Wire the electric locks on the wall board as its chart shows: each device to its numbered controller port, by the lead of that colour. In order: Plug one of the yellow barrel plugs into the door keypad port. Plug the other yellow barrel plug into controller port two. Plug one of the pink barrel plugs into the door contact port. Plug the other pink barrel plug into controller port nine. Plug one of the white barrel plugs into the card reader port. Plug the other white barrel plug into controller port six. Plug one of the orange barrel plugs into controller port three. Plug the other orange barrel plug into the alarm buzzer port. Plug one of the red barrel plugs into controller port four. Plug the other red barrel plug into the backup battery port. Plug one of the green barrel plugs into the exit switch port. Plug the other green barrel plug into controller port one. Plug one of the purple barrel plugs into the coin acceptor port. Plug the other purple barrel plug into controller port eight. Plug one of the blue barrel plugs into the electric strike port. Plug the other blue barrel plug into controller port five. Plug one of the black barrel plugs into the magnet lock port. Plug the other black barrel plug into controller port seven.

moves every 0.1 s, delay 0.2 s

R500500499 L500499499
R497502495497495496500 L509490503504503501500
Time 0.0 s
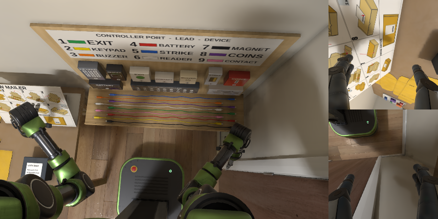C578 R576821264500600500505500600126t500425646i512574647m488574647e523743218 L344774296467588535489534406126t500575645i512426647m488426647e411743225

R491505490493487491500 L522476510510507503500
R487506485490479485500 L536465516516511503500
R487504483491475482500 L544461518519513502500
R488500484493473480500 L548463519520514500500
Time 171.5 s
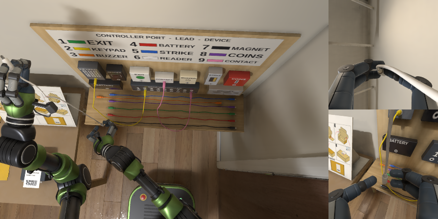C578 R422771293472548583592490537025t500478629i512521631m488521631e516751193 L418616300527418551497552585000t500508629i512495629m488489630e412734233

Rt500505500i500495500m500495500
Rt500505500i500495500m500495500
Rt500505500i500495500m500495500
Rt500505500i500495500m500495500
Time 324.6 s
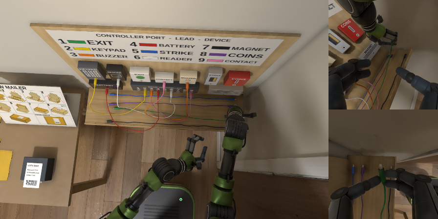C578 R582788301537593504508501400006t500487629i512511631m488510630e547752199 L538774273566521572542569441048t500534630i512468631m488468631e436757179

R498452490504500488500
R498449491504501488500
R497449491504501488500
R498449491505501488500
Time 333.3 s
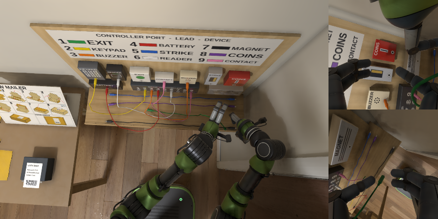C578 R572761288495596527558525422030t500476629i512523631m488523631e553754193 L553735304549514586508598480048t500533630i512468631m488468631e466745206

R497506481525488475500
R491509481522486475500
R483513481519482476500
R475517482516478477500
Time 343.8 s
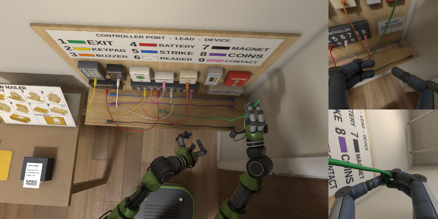C578 R567687297478425562498437423000t500492628i512504629m488511630e546757179 L529769277533556576588510453030t500524629i512476630m488477630e438757182

R499473498504501497500 L526504489500500496500
R499476498503500498500 L525503490499500496500
R499477498503500498500 L526504490499500496500
R499477498502499498500 L526503490499500496500
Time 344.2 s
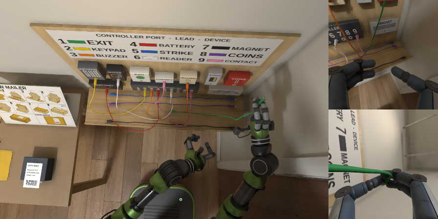C578 R567678296475423559494441420000t500492628i512504629m488511630e548756182 L537770274535555576588507454030t500524630i512477631m488477631e440757182

R499477498502499498500 L526504490500500496500
R499478498 L526503489500501496500
R498478497501499499500 L520503491500501496500
R498477497 L512501494
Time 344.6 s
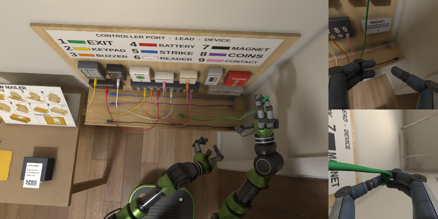C578 R567671296473422556494443418000t500492628i512504629m488511630e550755187 L546772272537554575589503454030t500524630i512477631m488477631e443756184

R498477497501499499500
R498477498
R498476498501500499500
R498474497
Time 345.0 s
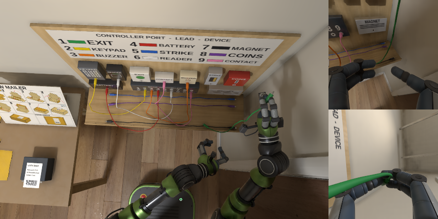C578 R567664295472422556494444418000t500492628i512504629m488511630e552754191 L551772270540553575588500453030t500524630i512477631m488477631e445756185

R498469497501500499500
R498462496501500499500
R497453496501501499500
R497445495501502500500
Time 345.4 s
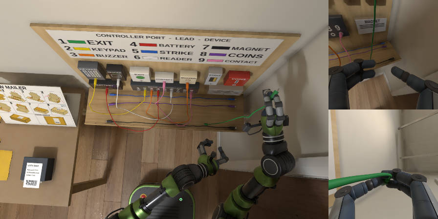C578 R567653295471422555494445417000t500492628i512504629m488511630e556751198 L551772270540553575588500453030t500524630i512477631m488477631e445756185

R497439495502503500500
R497436495502504501500
R496436495502504502500t500509495i500498499m500481485
R496436494503505504500
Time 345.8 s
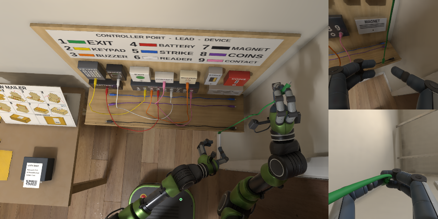C578 R567637294472421554492446416000t500492628i512504629m488511630e561747208 L551772270540553575588500453030t500524630i512477631m488477631e445756185

R497447494503505504500
R497466496
hold
hold
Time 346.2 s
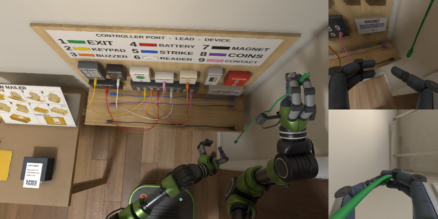C578 R566616293478418553489448415000t500492628i512504629m488511630e566735225 L551772270540553575588500453030t500524630i512477631m488477631e445756185

R499498498
hold
hold
hold
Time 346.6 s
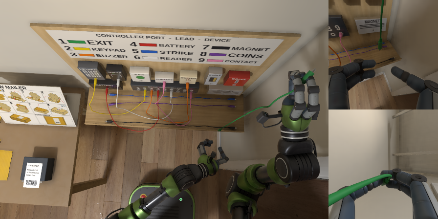C578 R566615293479418553489448415000t500492628i512504629m488511630e566734225 L551772270540553575588500453030t500524630i512477631m488477631e445756185

R497499499
hold
hold
hold
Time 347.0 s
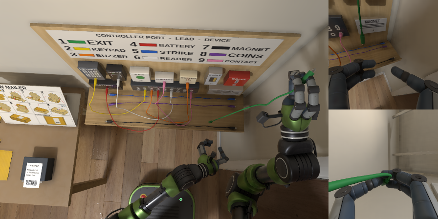C578 R566615293479418553489448415000t500492628i512504629m488511630e566734226 L551772270540553575588500453030t500524630i512477631m488477631e445756185

R498499498
hold
hold
hold
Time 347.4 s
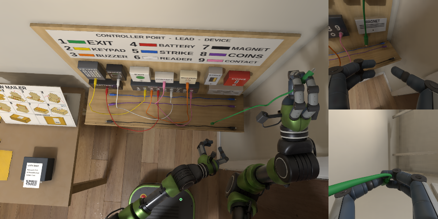C578 R566615293479418553489448415000t500492628i512504629m488511630e566734226 L551772270540553575588500453030t500524630i512477631m488477631e445756185

hold
hold
hold
hold
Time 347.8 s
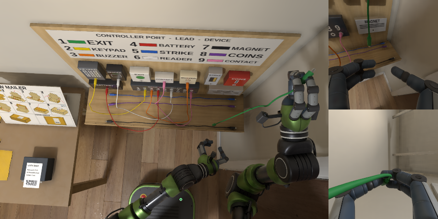C578 R566615293479418553489448415000t500492628i512504629m488511630e566734226 L551772270540553575588500453030t500524630i512477631m488477631e445756185

hold
hold
hold
hold
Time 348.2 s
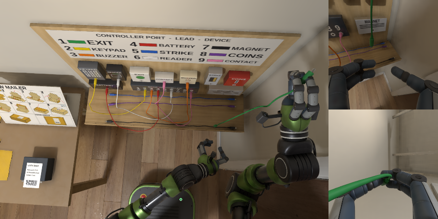C578 R566615293479418553489448415000t500492628i512504629m488511630e566734226 L551772270540553575588500453030t500524630i512477631m488477631e445756185

hold
hold
hold
hold
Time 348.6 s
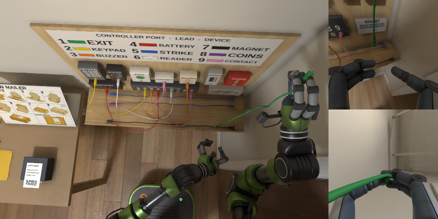C578 R566615293479418553489448415000t500492628i512504629m488511630e566734226 L551772270540553575588500453030t500524630i512477631m488477631e445756185

hold
Rt500508496m500481484
hold
hold
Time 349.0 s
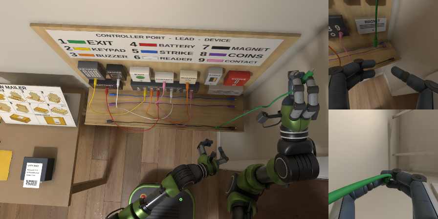C578 R566615293479418553489448415000t500492628i512504629m488511630e566734226 L551772270540553575588500453030t500524630i512477631m488477631e445756185

hold
hold
hold
hold
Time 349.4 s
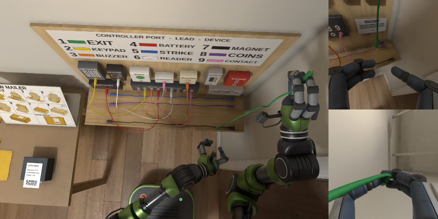C578 R566615293479418553489448415000t500492628i512503629m488511629e566734226 L551772270540553575588500453030t500524630i512477631m488477631e445756185

hold
hold
hold
hold
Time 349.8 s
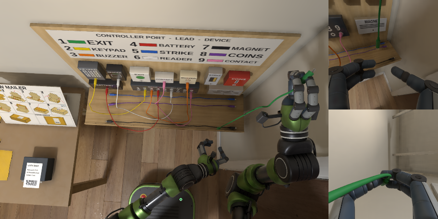C578 R566615293479418553489448415000t500492628i512503629m488511629e566734226 L551772270540553575588500453030t500524630i512477631m488477631e445756185

hold
hold
hold
hold
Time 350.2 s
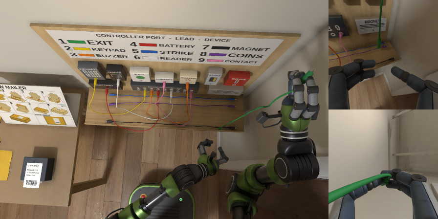C578 R566615293479418553489448415000t500492628i512503629m488511629e566734226 L551772270540553575588500453030t500524630i512477631m488477631e445756185

hold
hold
hold
hold
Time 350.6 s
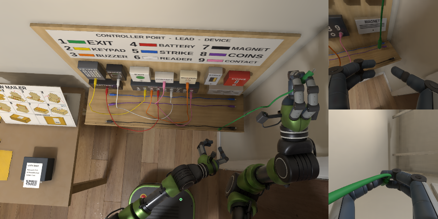C578 R566615293479418553489448415000t500492628i512503629m488511629e566734226 L551772270540553575588500453030t500524630i512477631m488477631e445756185

hold
hold
hold
hold
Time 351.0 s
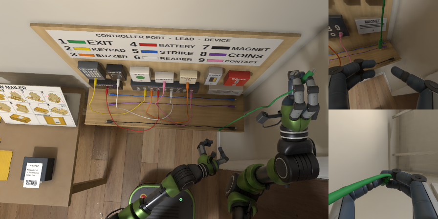C578 R566615293479418553489448415000t500492628i512503629m488511629e566734226 L551772270540553575588500453030t500524630i512477631m488477631e445756185

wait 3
L503499505502500501500t500499500
L507498510503500503500i500501500m500501500
L510497515504500504500
L510497516504500504500
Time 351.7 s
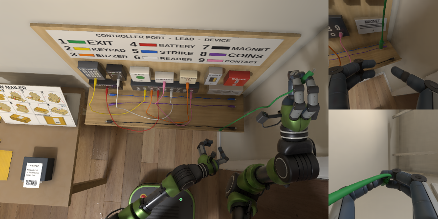C578 R566615293479418553489448415000t500492628i512503629m488511629e566734226 L551772270540553575588500453030t500524630i512477631m488477631e445756185

L510497517505500504500
L509497515504500503500
L506497510503500502500
L503498505
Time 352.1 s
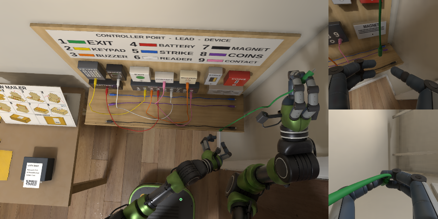C578 R566615293479418553489448415000t500492628i512503629m488511629e566734226 L555772276537551578588507453028t500523630i512478630m488478631e450754189

hold
Rt500509495i500499500
hold
hold
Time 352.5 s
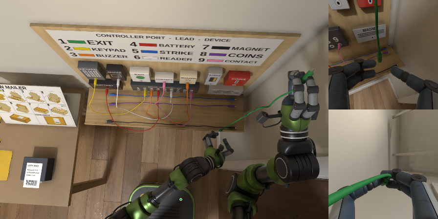C578 R566615293479418553489448415000t500492628i512503629m488511629e566734226 L557771279536550579588510454028t500523630i512478630m488478631e453753191

hold
hold
L499499498
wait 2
L499500507501500501500t500499500i500501500m500501500
L500501515502500502500
L502500519
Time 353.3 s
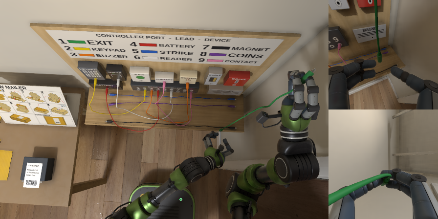C578 R566615293479418553489448415000t500492628i512504630m488511629e566734226 L557771279536550579588510454028t500523630i512478630m488478631e453753191

L504499517501500502500
L505499514
L505499511
L503499507
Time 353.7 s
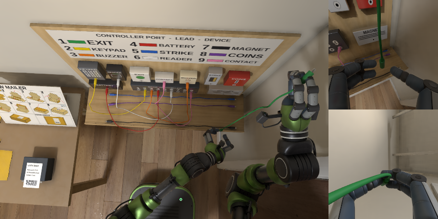C578 R566615293479418553489448415000t500492628i512504630m488511629e566734226 L557772284535549580588512454026t500522630i512479630m488479630e456752194

hold
hold
Lt500495500i500504500m500504500
Li500505500m500505500
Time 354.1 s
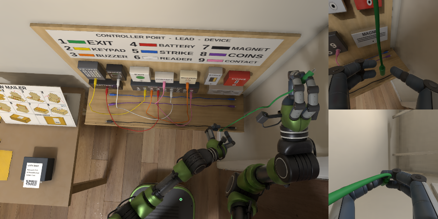C578 R566615293479418553489448415000t500492628i512504630m488511629e566734226 L559772288535550580588513454026t500522630i512479630m488479630e458751196

Lt500495500i500505500m500505500
Lt500495500i500505500m500505500
Lt500495500i500505500m500505500
Lt500495500i500505500m500505500
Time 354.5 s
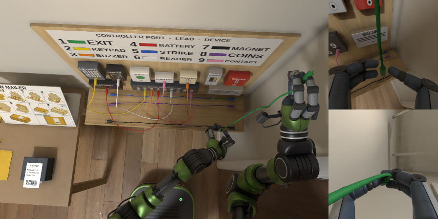C578 R566615293479418553489448415000t500492628i512504630m488511629e566734226 L559772288535550580588513454016t500517630i512484630m488484630e458751196

Lt500495500i500505500m500505500
Lt500495500i500505500m500505500
Lt500497498i500502499m500502499
Lt500492494i500505496m500506496
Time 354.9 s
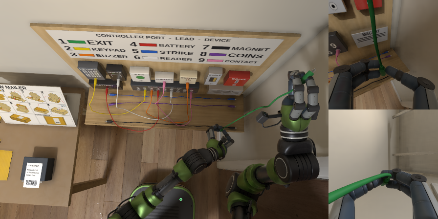C578 R566615293479418553489448415000t500492628i512504630m488511629e566734226 L559772288535550580588513454006t500512630i512489631m488489631e458751196

Ri500498498m500482485 Lt500487489i500509493m500510493
Lt500486490i500510494m500511493
Li500510495m500512493
Lt500489494m500513493
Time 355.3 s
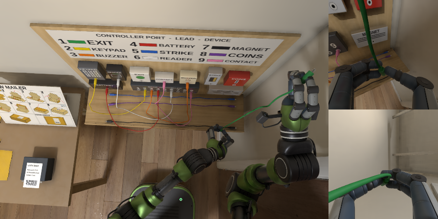C578 R566615293479418553489448415000t500492628i512503629m488511629e566734226 L559772288535550580588513454002t500509627i512491629m488489630e458751196

Li500508496m500513492
Lt500490494
hold
hold
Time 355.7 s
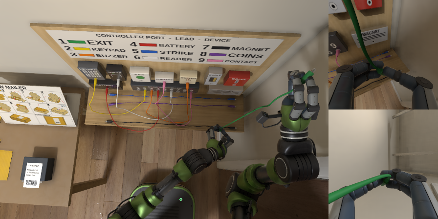C578 R566615293479418553489448415000t500492628i512503629m488511629e566734226 L559772288535550580588513454000t500508627i512492629m488489631e458751196

hold
R485516500497499500500
R472534501494498501500 L497498499502500500500
R462547502492498501500 L485494498510502505500
R459550503491498500500 L471489498520505510500t500490494m500514491
R458551502491498499500 L461486497527507514500
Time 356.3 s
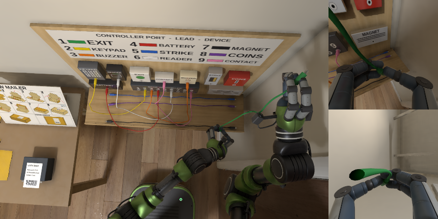C578 R563620293478419555490446417000t500492628i512503629m488511629e563737223 L559772288535549580588513454000t500508627i512492629m488489631e458751196

R459552503490498499500 L457485497529507516500
R459552503490498499500 L455486498530507518500
R460552503490498498500 L454488499529508519500
R460552503490497497500 L451491501528508520500
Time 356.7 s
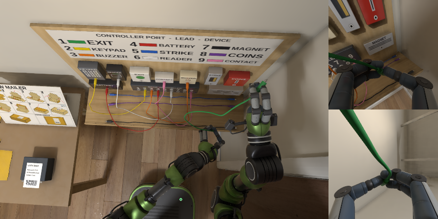C578 R549637295477426563491437423000t500492628i512503629m488511629e552746212 L548768287535532588581537455000t500508627i512492629m488489630e450754190

R460552503490497496500 L448495504527508521500t500491495i500507496m500514490
R460552503490497496500 L444500506527508522500
R460552503491497495500 L442504509526509523500
R460551503491496495500 L439506510525509524500
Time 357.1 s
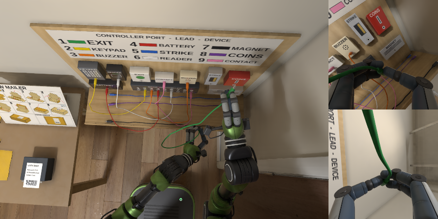C578 R536656296474434570492429430000t500492628i512503629m488511629e544753199 L532764288539511592565568465000t500508627i512492629m488489630e439757182

R461551503491496494500 L438507511524510524500
R461551504490496493500 L437508512523510525500
R461552504491496493500 L436507512522510525500
R461552503491495492500 L436507512522511526500
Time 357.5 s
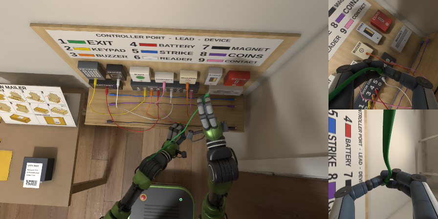C578 R522673298467444576490422438000t500492628i512503629m488511629e541756187 L512765291548496588540590482000t500508627i512492629m488489630e431758173

R461552503491495492500 L436507513521511527500
R462551503491495491500 L437510515520512527500
R462552504492495491500 L440512519519512527500
R462552504492494491500 L445517527518512527500t500491496m500515489
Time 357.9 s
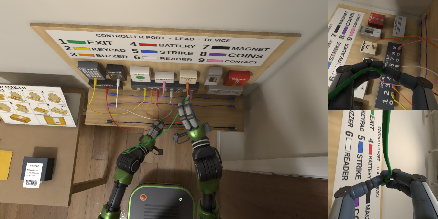C578 R507694299458457580485417447000t500492628i512503629m488511629e539757179 L488768296563492577506600506000t500508627i512492629m488489630e430757168

R461552505492494490500 L452523535517511527500
R461551507492493489500 L461528543515510526500
R461550510492493488500 L470531548512509523500
R462549513492492488500 L481530554508507517500
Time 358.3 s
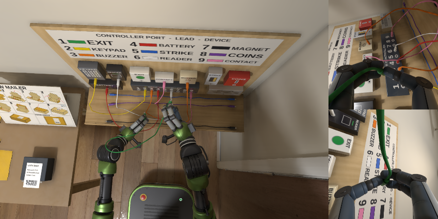C578 R496709301450467580480414453000t500492628i512503629m488511629e539757177 L472773303574497568481595525000t500508628i512492629m488489630e431758175

R462548515492492487500 L490527554504504511500
R463547519491491486500 L496517539502501506500t500487491i500508495m500512493
R463546522491490486500 L499508520
R464544526491490486500
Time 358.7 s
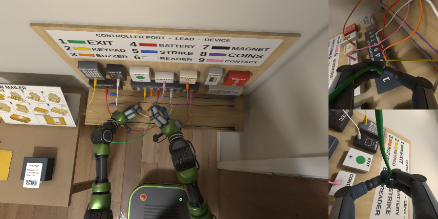C578 R482727305440482578472414458000t500492628i512503629m488511629e537757180 L464784321579506560465586538000t500508628i512493629m488489630e430755194

R466542529491490487500
R476538538493492490500
R486531544496495493500 L501499499
R495520535
